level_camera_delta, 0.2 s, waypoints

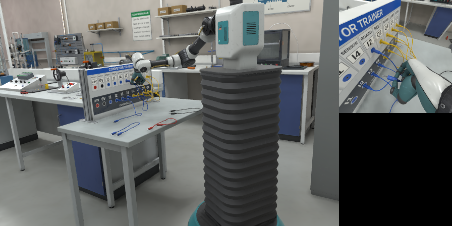R -263 281 1923, -52 85 10, 48 19 85, 0, tips 18 35 105, 19 57 107, 7 45 63, -10 43 56, -22 42 51. Base. Camera 1256, -1 25 97, 100 6 0

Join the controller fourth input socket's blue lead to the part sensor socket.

R475493518492508492499t501508497i501492496m500500500r500500500l500500500 B500500500
